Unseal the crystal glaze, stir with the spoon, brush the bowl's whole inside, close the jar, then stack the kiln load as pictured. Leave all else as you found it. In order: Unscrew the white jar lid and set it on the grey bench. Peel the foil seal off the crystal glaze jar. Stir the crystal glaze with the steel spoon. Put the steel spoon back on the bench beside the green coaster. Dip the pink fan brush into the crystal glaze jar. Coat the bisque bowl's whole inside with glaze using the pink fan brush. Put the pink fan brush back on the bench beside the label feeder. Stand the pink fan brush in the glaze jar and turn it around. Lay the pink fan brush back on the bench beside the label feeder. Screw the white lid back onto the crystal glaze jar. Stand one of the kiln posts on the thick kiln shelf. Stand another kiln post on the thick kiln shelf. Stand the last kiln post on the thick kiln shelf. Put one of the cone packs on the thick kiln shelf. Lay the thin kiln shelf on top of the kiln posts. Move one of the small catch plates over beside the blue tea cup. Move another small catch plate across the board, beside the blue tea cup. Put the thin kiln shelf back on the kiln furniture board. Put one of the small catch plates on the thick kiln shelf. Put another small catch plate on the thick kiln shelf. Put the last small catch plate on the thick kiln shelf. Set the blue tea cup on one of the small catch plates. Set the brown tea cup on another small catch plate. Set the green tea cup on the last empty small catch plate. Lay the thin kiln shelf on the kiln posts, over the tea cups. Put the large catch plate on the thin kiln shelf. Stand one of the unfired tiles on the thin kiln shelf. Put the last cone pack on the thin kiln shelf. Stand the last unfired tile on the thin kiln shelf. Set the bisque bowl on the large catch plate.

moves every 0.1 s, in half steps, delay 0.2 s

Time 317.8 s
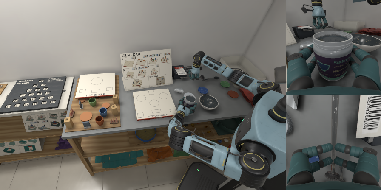C546 R609712507500600501491499600002t519492607i519510607m481509608r481490607e664668454 L588718440559509580581500441077t519545631i519452631m481452631r481545632e544664338

R474446412e516492503
R472456405e519482506
R469466403e516474509
R469472400e513468509
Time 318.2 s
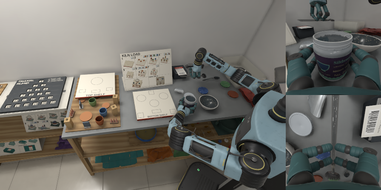C546 R605702494500600501491499600002t519492607i519510607m481509608r481490607e668666455 L588718440559509580581500441077t519545631i519452631m481452631r481545632e544664338

R470478398e506472508
R469482397e497480506
R469486397e488488505
R467490396e480490504
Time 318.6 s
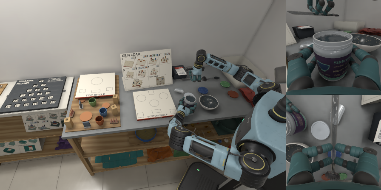C546 R599697477500600502491498600002t519492607i519510607m481509607r481490607e670661456 L588718440559509580581500441077t519545631i519452631m481452631r481545632e544664338

R467494396e478490504
R467498396
R467506396e465498501
R470512401e459502498
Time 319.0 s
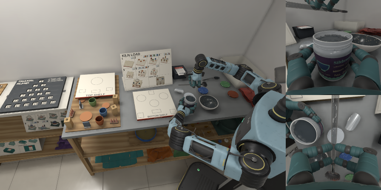C546 R593696457500600501491499600002t519492607i519510607m481509607r481490607e666660457 L588718440559509580581500441077t519545631i519452631m481452631r481545632e544664338

R479510430
R491506462
hold
hold
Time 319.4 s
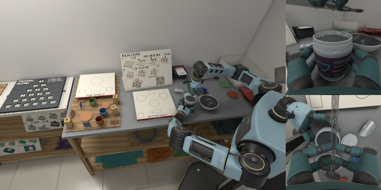C546 R589698444500600501491499600002t519492607i519510607m481509607r481490607e661660457 L588718440559509580581500441077t519545631i519452631m481452631r481545632e544664338

R500498497
R500500497
R500510497
R500524497
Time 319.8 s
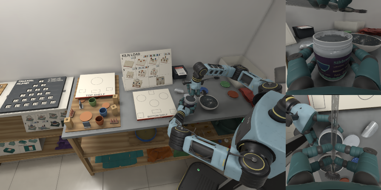C546 R589698443500600500491500600002t519492607i519510607m481509607r481490607e661660457 L588718440559509580581500441077t519545631i519452631m481452631r481545632e544664338

R500532497
R500532497
R500526497
R500522497
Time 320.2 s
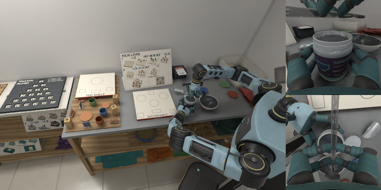C546 R588702443500600500491500600002t519492607i519510607m481509607r481490607e662662456 L588718440559509580581500441077t519545631i519452631m481452631r481545632e544664338

R503518497
R501516499
R500510497
hold
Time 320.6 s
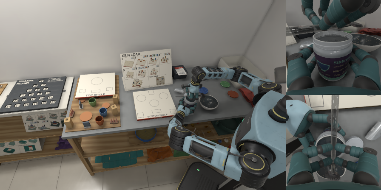C546 R588707443500600500491500600002t519492607i519510607m481509607r481490607e663663456 L588718440559509580581500441077t519545631i519452631m481452631r481545632e544664338

hold
hold
Rt500504498i500493496m500493495r500507495
Rt500501500i500499500m500499500r500501500
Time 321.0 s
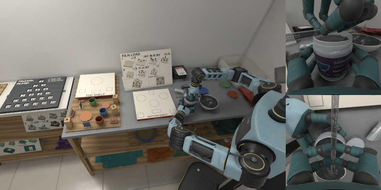C546 R588708443500600500491500600002t519492607i519510607m481509607r481490607e663663456 L588718440559509580581500441077t519545631i519452631m481452631r481545632e544664338

Rt500498500i500502500m500502500r500498500
Rt500496499i500504499m500504499r500496499
Rt500492499i500507499m500507499r500493499
Rt500492500i500507500m500508500r500492500
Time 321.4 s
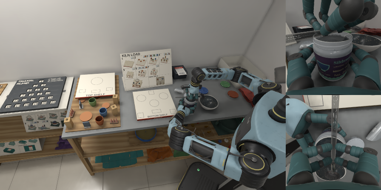C546 R588708443500600500491500600006t519490608i519512609m481510609r481489608e663663456 L588718440559509580581500441077t519545631i519452631m481452631r481545632e544664338

Rt500495501i500504501m500506501r500495501
Rm500503501r500498501
R500496497r500500501
R500490497t500500501
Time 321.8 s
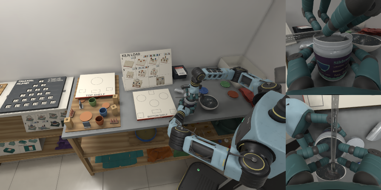C546 R588708443500600500491500600020t519482608i519518608m481518608r481482608e663663456 L588718440559509580581500441077t519545631i519452631m481452631r481545632e544664338

R500484497
R503482497
R501484499
R500490497
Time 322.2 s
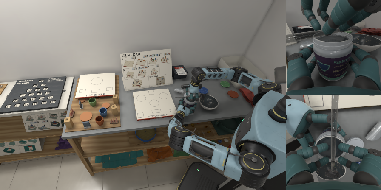C546 R588705443500600500491500600020t519482609i519518609m481518609r481482609e663663456 L588718440559509580581500441077t519545631i519452631m481452631r481545632e544664338

hold
hold
hold
R501496511
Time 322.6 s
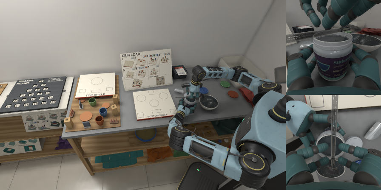C546 R588704443500600500491500600020t519482609i519518609m481518609r481482609e662663456 L588718440559509580581500441077t519545631i519452631m481452631r481545632e544664338

R499494526
R498498533
R497502530
R498508520
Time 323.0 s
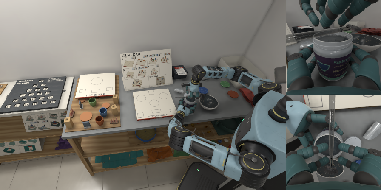C546 R588704446500600500491500600020t519482609i519518609m481518609r481482609e663662456 L588718440559509580581500441077t519545631i519452631m481452631r481545632e544664338

R499508507
R500506494
R501502487
R502500486
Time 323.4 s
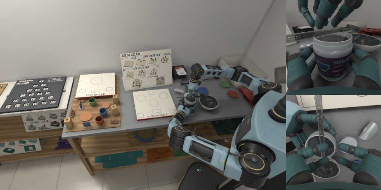C546 R588705450500600500491500600020t519482609i519518609m481518609r481482609e663662456 L588718440559509580581500441077t519545631i519452631m481452631r481545632e544664338

R503498484
R503498484
R501498484
R501498490t500499500
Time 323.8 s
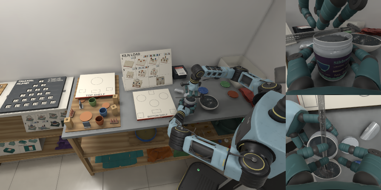C546 R588705448500600500491500600019t519482609i519518609m481518609r481482609e663662456 L588718440559509580581500441077t519545631i519452631m481452631r481545632e544664338

hold
R501498496
hold
hold
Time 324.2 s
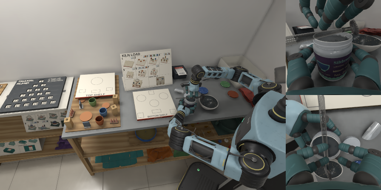C546 R588705446500600500491500600020t519482609i519518609m481518609r481482609e663663456 L588718440559509580581500441077t519545631i519452631m481452631r481545632e544664338

R501498493
R499498489
R501500487
R502500486
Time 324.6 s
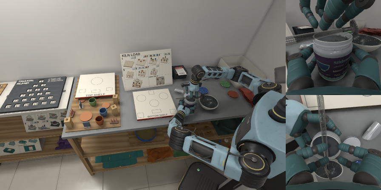C546 R588705446500600500491500600020t519482609i519518609m481518609r481482609e663663456 L588718440559509580581500441077t519545631i519452631m481452631r481545632e544664338

R502500486
R502500486t500500501
R501500487
R501500487
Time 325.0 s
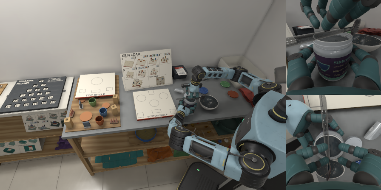C546 R588705444500600500491500600020t519482609i519518609m481518609r481482609e663663456 L588718440559509580581500441077t519545631i519452631m481452631r481545632e544664338

R501500487
R501500487
R501500490
hold
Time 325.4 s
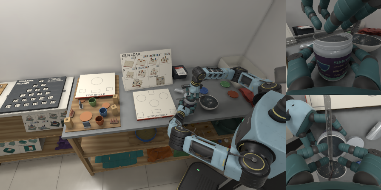C546 R589706442500600500491500600020t519482610i519518609m481518609r481482609e662663456 L588718440559509580581500441077t519545631i519452631m481452631r481545632e544664338

hold
hold
R500490503
R500484508
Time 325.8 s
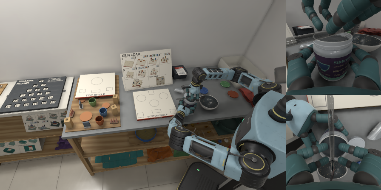C546 R589706441500600500491500600020t519482610i519518609m481518609r481482609e662664456 L588718440559509580581500441077t519545631i519452631m481452631r481545632e544664338

R498486520
R497494527
R497502524
R498508514
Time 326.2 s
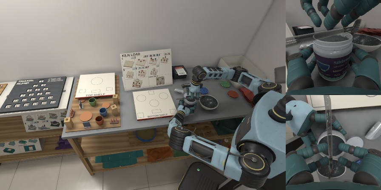C546 R588704444500600500491500600020t519482610i519518609m481518609r481482609e662663456 L588718440559509580581500441077t519545631i519452631m481452631r481545632e544664338

R500510503
R501506493
R502502489
R502498486
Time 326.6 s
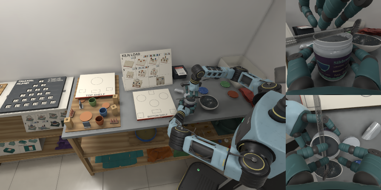C546 R588706446500600500491500600020t519482610i519518609m481518609r481482609e663663456 L588718440559509580581500441077t519545631i519452631m481452631r481545632e544664338

R502498486
R501498484
R501498484
R501498487
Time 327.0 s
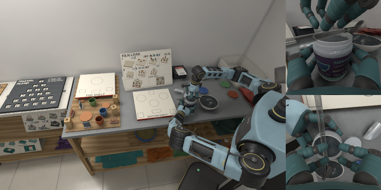C546 R588705445500600500491500600020t519482609i519518609m481518609r481482609e663663456 L588718440559509580581500441077t519545631i519452631m481452631r481545632e544664338

R501498490t500500499
hold
hold
hold
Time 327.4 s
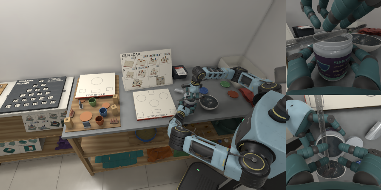C546 R588705443500600500491500600020t519482609i519518609m481518609r481482609e662663456 L588718440559509580581500441076t519545631i519452631m481452631r481545632e544664338

R501500493
R502498489t500500501
R502494486
R502488486r500500501
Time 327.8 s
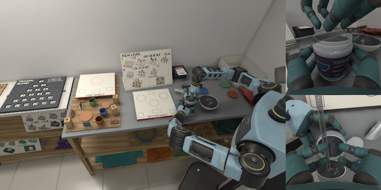C546 R588705442500600500491500600020t519482608i519518609m481518609r481482609e662663456 L588718440559509580581500441076t519545631i519452631m481452631r481545632e544664338

R502490480
R503494476e496496502
R502504477
R501512487
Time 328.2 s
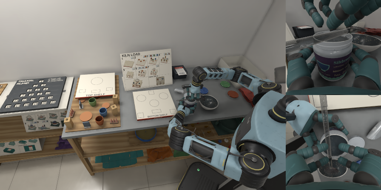C546 R589704440500600500491500600020t519482609i519518609m481518609r481482609e662663456 L588718440559509580581500441076t519545631i519452631m481452631r481545632e544664338

R501516493
R501516496
R500510497
hold
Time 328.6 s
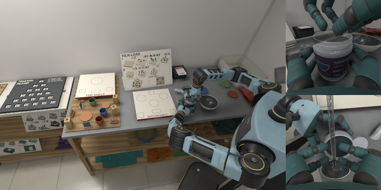C546 R589706438500600500491500600020t519482609i519518609m481518609r481482610e662664456 L588718440559509580581500441076t519545631i519452631m481452631r481545632e544664338

R500500497
hold
hold
Rt500505500i500495501m500495501r500505500
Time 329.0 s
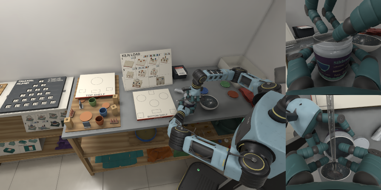C546 R589707438500600500491500600020t519482609i519518609m481518609r481482610e662664455 L588718440559509580581500441076t519545631i519452631m481452631r481545632e544664338

hold
Rt500505499i500495500m500495500r500505499
Rt500505500i500495500m500495500r500505500
Rt500505500i500495500m500495500r500505500
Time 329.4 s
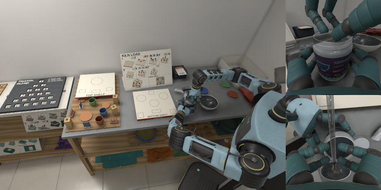C546 R589707438500600500491500600012t519486609i519514609m481514609r481486610e662664455 L588718440559509580581500441076t519545631i519452631m481452631r481545632e544664338

Rt500505500i500495500m500495500r500505500
Rt500500499i500499500m500495500r500505500
Rt500502498i500496497m500496497r500504497
Rt500506495i500490492m500491492r500509492
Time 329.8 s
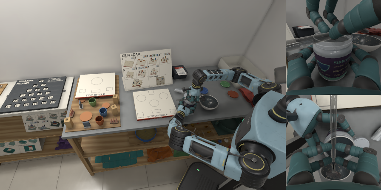C546 R589707438500600500491500600004t519491610i519511610m481510610r481490610e662664455 L588718440559509580581500441076t519545631i519452631m481452631r481545632e544664338

Rt500510493i500485487m500486487r500514487
R500496497t500506496i500490493m500490492r500510492
R500488497m500491493r500509493
R500480497
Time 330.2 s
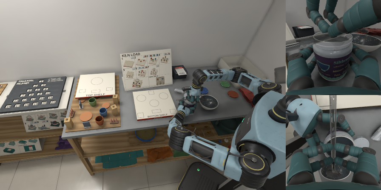C546 R589707438500600500491500600001t519492608i519509608m481508608r481492608e662664455 L588718440559509580581500441076t519545631i519452631m481452631r481545632e544664338

R500472497t500506495i500490492m500490492r500510492
R501466499
R501456499t500507495i500489491m500489491r500511491
R501458496
